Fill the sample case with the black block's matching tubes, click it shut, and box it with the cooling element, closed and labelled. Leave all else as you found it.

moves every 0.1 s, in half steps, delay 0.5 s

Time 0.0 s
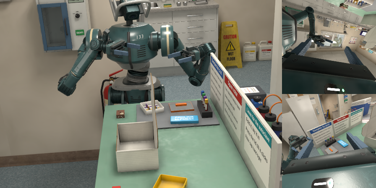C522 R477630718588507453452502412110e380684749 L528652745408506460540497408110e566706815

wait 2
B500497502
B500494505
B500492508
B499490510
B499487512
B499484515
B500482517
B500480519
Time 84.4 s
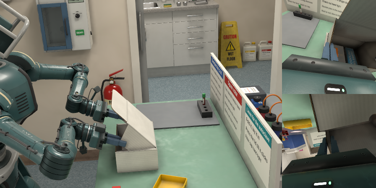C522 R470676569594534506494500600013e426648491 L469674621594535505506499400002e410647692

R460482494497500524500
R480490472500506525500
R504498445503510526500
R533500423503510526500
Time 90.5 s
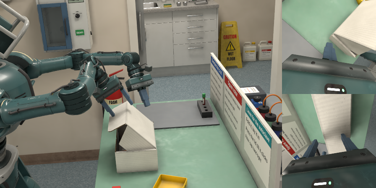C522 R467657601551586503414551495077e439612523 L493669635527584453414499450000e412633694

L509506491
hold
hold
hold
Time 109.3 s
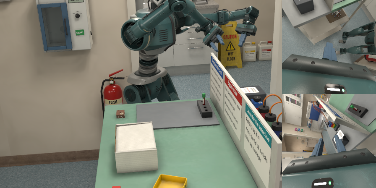C522 R590641746519535408439577517038e536580752 L630654799460577450422500563000e621632892

B511511492
B509509494
B506506496
B504504498
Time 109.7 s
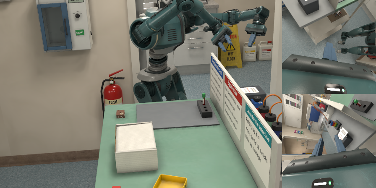C522 R600641743514535407440577520038e545580752 L642654795457577452425500566000e637632888

hold
hold
hold
hold
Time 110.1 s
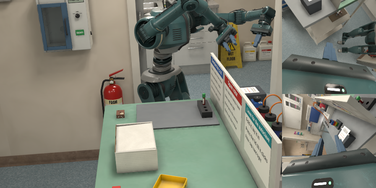C522 R605641742512535407440577521038e551580751 L648654792456577453427500568000e645632885

hold
hold
B494497501
B482491502
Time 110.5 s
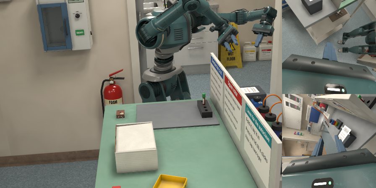C522 R606641741512535407440577521038e552580752 L649654792456577453427500568000e647632885

B469485502
B462482503
B465484503
B477490502
hold
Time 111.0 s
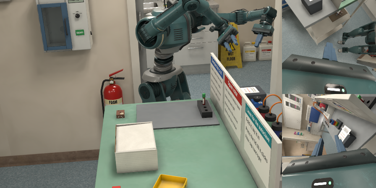C522 R605641742512535407440577521038e551580752 L649655792456577453427500568000e646632885

hold
hold
hold
hold
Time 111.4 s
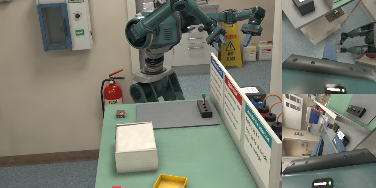C522 R589641747513535407440578521038e536580756 L633654798457577453426500568000e630632891

hold
hold
R511520492494502501500
R520540482486502503500
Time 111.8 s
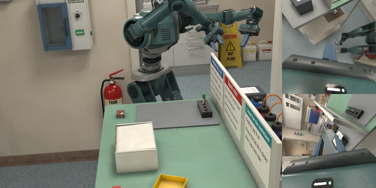C522 R589641747513535407440577521038e534580757 L632655798456577453426500568000e628632892

R533562473479502507500
R542576468474504507500
R544582467473504508500e556606515
R544582467473504508500e544624497
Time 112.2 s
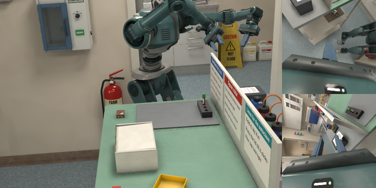C522 R588641747513535407440577521038e534580757 L632654798456577453426500568000e628632892

R539582463475504505500e531632490
R532578462479502503500e514628483
R519566460486502496500e499606478 Le500502500
R506554458492500490500e489578472
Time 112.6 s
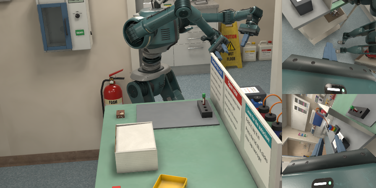C522 R595654742509521403438577511038e544592762 L631654799457577453426500568000e628632892

R499544462499500489500e486560471
R496538468501500490500e488544477
R498522480e491520487
R499506494499498498500e497506495
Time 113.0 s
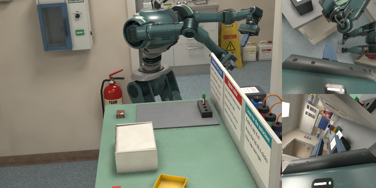C522 R604671734505503400435576499038e551620760 L631654798457577453426500568000e628632892

hold
hold
hold
hold
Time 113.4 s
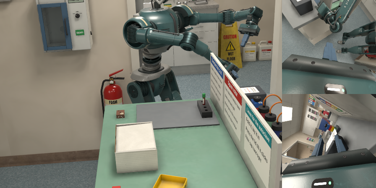C522 R604681726504500400441580498038e549634755 L631654798457577453426500568000e628632892

R498506492501500486507e491512487
R497510481502500471500e485524476
R496514472502500467500
R496512468501500468500
R498506458499500478500
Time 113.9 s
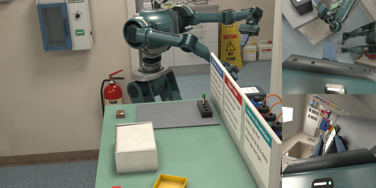C522 R604682725505500400441581497038e548635754 L631654799456577453426500568000e628632892

R501502452
R502500449501498497500
R503500455
R502500474
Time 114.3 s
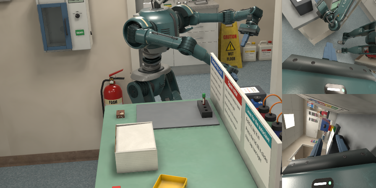C522 R603684722505500400456590498045e546638751 L631654798457577453426500568000e628632892

R501500493500500500500
hold
R500500500500500500460
R500500500500500500460
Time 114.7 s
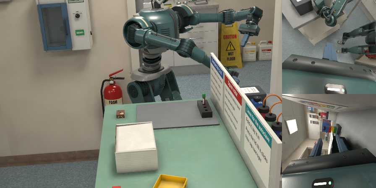C522 R603684712505500400465594498045e544639746 L631654798457577453426500568000e628632892

R500500500500500500460
R500500500500500500465
hold
hold
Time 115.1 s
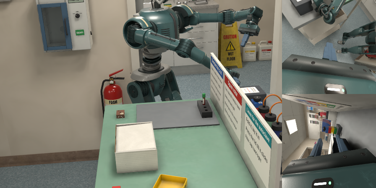C522 R604684708505500400466594498045e543639745 L631654799457577453426500568000e628632892

hold
hold
hold
hold
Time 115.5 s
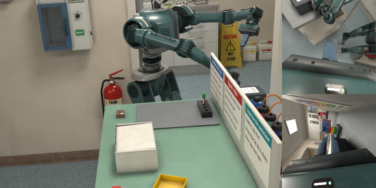C522 R604684708505500400466594498013e543639745 L631654799457577453426500568000e628632892

R503496501499500514500
R505492502498500530500
R507488501498500542500e500494500
R508484502498500547500
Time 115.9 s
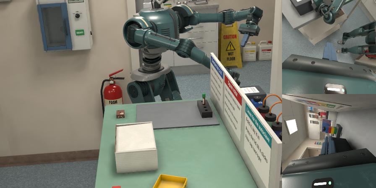C522 R604684708505500400466594498000e543639745 L631654799457577453426500568000e628632892

R510480501499500539500
R510472501499500528500
R513462499500500516500
R516454500499500507500
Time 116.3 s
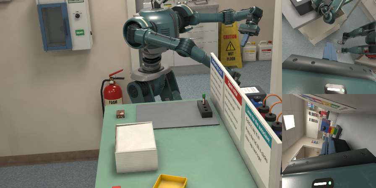C522 R604683708505500400452588497000e543638746 L631654798457577453426500568000e628632892

R514448501
R513442502
R506428499
R502414499
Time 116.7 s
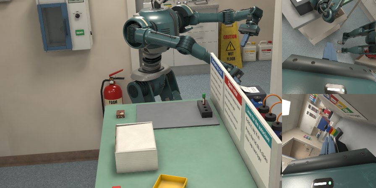C522 R606678708505500400430572497000e544635746 L631654799456577453426500568000e628632892

R497400499e486426487
R495388498e483420489
R493380499e478414494
R492376498e475412500
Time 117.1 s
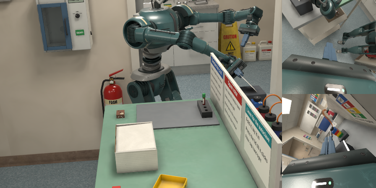C522 R609666709505500400429570496000e544628745 L631654799456577453426500568000e628632892

R493376499
R493384499
R493408499
R495434498
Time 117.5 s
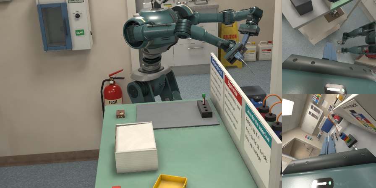C522 R608643708505500400429570496000e541613742 L631654799456577453426500568000e628632892

R499466498
hold
hold
hold
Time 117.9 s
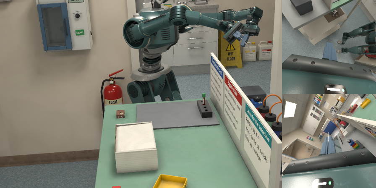C522 R607617708505500400429570496000e535596742 L631654799456577453426500568000e628632892

hold
hold
R474500487
R445498471e454476466
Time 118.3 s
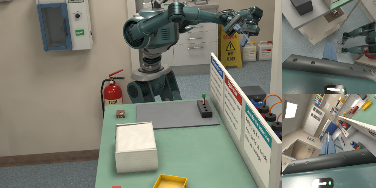C522 R606610708505500400429570496000e533592742 L631654799456577453426500568000e628632892

R415496453
R396498443
R386498437502502499500
R383498436e388482450
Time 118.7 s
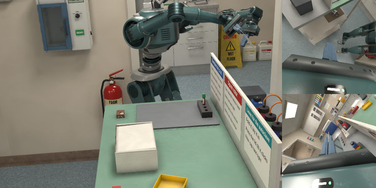C522 R606610708505500400429570496000e533592742 L631654799456577453426500568000e628632892

R384498438e383488457
R387500439500500500500e380498463
R388506434
R392514432e371546461
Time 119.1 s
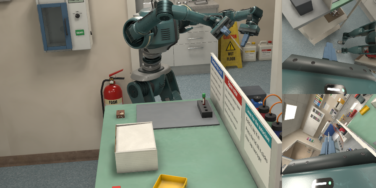C522 R586610697506499400429570496000e518586732 L631654799456577453426500568000e628632892

R395524430503500501500e370584459
R396532427e372606470
R399540423e380612488
R405548422e394602506
